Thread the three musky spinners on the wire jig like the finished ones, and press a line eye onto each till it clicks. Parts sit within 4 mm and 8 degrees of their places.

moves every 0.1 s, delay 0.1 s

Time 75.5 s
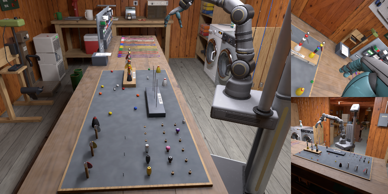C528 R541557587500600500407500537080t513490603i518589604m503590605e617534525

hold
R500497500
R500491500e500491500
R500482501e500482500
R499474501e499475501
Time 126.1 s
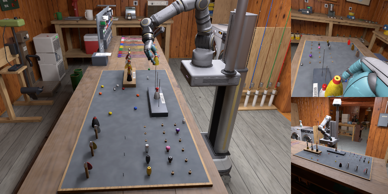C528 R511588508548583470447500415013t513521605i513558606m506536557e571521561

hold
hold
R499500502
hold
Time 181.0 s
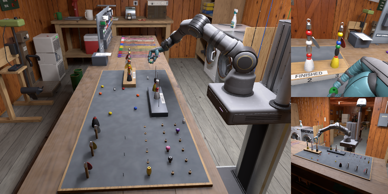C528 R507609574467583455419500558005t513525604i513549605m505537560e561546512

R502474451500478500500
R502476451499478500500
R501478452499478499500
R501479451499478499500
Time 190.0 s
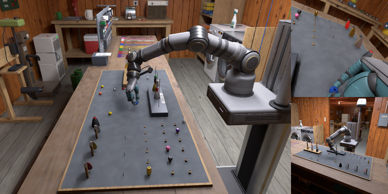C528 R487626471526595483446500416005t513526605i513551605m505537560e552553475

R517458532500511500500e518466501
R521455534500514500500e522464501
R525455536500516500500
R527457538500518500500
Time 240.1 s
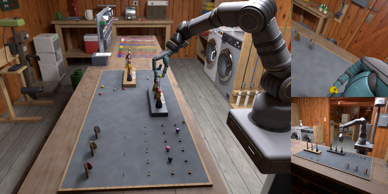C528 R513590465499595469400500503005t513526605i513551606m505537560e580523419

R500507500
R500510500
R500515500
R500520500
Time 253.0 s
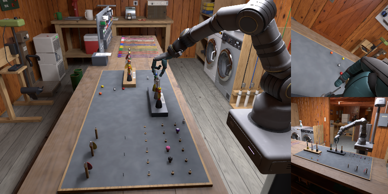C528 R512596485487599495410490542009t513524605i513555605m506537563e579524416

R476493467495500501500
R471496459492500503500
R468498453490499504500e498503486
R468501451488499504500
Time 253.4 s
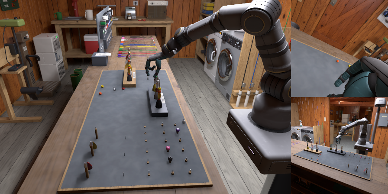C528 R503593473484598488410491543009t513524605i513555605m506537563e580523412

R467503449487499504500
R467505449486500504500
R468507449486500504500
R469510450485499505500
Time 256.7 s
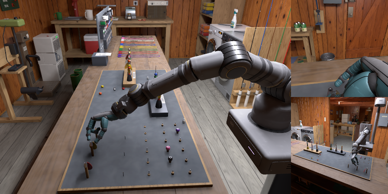C528 R453620392470572438410500544009t513524605i513555605m506537563e559552396

R499503497t500506500i500496501
R499502498t500506500
Rt500506500i501495500
Rt500506500i501492500
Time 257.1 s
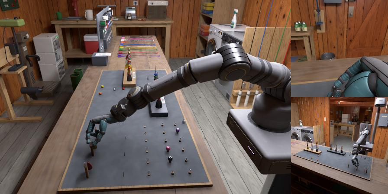C528 R452621391470572438410500544003t513528605i513552606m506537563e559553396

Rt500506500
Rt500502499i500496499
Rt500505498i501495498m500500498
R500499501i501496498m500500497
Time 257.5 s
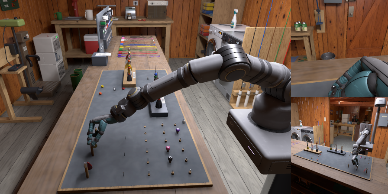C528 R452621391470572438410500544000t513531606i513548607m506537563e559553396

R500495501i501498498
R501489501m500500498
R503484504
R506481508
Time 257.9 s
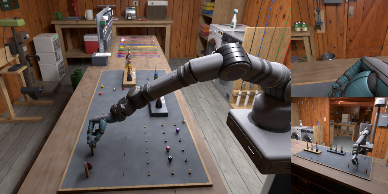C528 R452620391470572438410500544000t512531605i514548606m506537560e559552396

R513478516
R519475523501500500500
R526473532
R532472538502500500500e520468507
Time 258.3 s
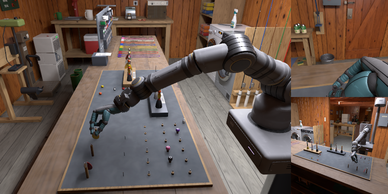C528 R455613394469572438410500544000t512532605i514549606m506537559e563545397

R535471543503500500500e523468509
R537471544503499500500e524469511
R538473546503499500500t502504499i500495499m500500499
R538475547504500500500
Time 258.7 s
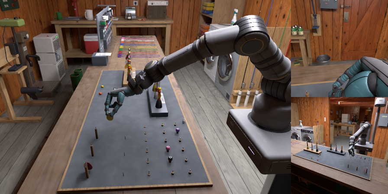C528 R468602410469574440410498544000t512532605i514549606m506537559e570533400

R539477548504500500500
R539479549505500499500
R539481550504500499500
R538483551504500499500
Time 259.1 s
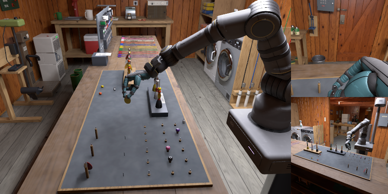C528 R483593427469577444410495544000t514531605i513549606m506537558e580524407

R539486550504500500500
R539489550504500500500
R538492547504499500500e512494513
R536494544e507497511
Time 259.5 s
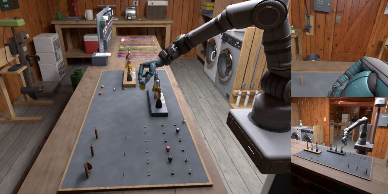C528 R497588446468579448410493544000t514531605i513549606m506537558e587519414

R531497537502500499500e503499509
R525499531
R520502523501500500500t499504499
R516504519
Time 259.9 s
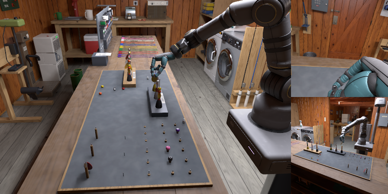C528 R509587460469581450410492543000t514531605i513549606m506537558e589518417

R511507512
R506508507
R502506503
hold
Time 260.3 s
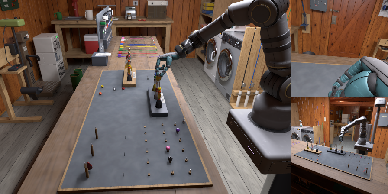C528 R514589465469581451410491543000t513531605i513548606m506537558e588519419

hold
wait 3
R499501499
hold
hold
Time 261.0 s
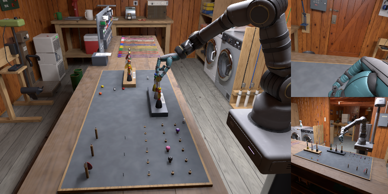C528 R514590465469581451410491543000t513531605i513548606m506537558e587519419

hold
R499501500501499497500
R499502500501498495500
R500503500
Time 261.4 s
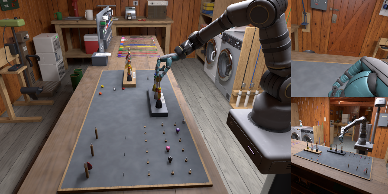C528 R514590465471582451410493542000t513531605i513548606m506537558e587519419

R500504500
R500505500500500499500
R499505500
R499504500
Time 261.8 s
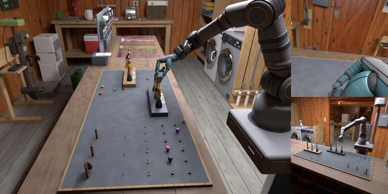C528 R514592465473583451409495541000t513531605i513548606m506537558e586520419

hold
hold
hold
R500505500
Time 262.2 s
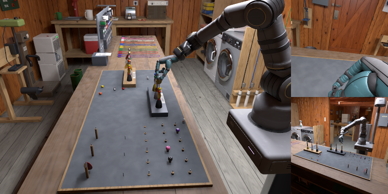C528 R514592465474583451409496541000t513531605i513548606m506537558e585520419

R500510500
R500516500
R500519501
R500519500
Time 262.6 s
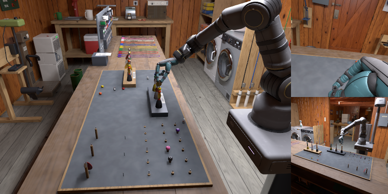C528 R514596465474583451409496541000t513531605i513548606m506537558e583521419

R500517501t501504499i501497499
R499510500t500501500i500499500
Rt500499500i500501500
Rt500498500i500501500
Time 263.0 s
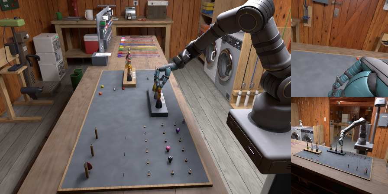C528 R514602465474583451409496541000t513531605i513549606m506537558e580523420

R500500500t500498500i500502500
Rt500497500i500503500
Rt500494500i499505500m500500501
Rm500500502
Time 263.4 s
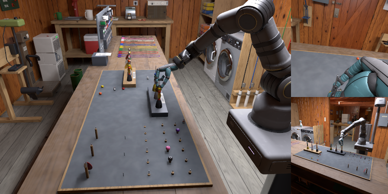C528 R514602465474583451409496541003t513528605i513551606m506537558e580523420

Ri499503499m500499503
Rt500499499m500500502
Rm500500502
hold
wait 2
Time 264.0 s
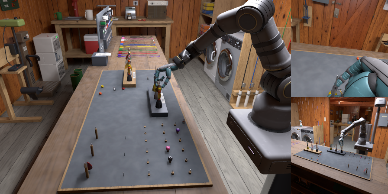C528 R514602465474583451409496541009t513524604i513555605m506537562e580523420

R501494504
R503488506
R502483505
R498483500
R492484491
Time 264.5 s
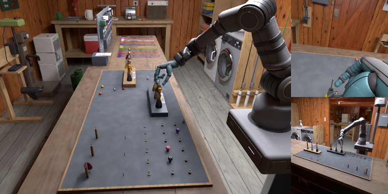C528 R515598466474583451409496541009t513524604i513555605m506537562e582522421

R486486483e508495490
R479488472
R474491463
R469495454500501499500
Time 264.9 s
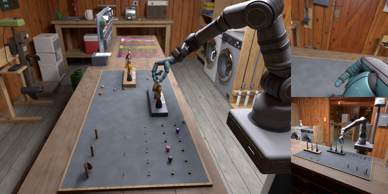C528 R510593461474583451409496541009t513524604i513555605m506537562e585520418

R467499448
R466503444499501499500
R466506443
R466509444499501500500e492507478
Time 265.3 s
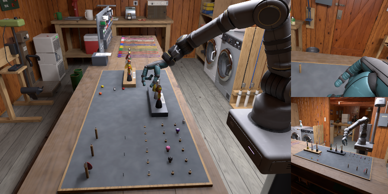C528 R500592445474583451409497542009t513524604i513555605m506537562e588519412

R467511444e488510476
R467513444499501499500
R467515444
R467516445
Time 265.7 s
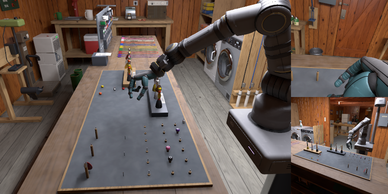C528 R486596422475583450410498543009t513524604i513555605m506537562e584522404

R467516445500501500500
R467516446
R467517446499501500500e482529474
R467518446499501500500
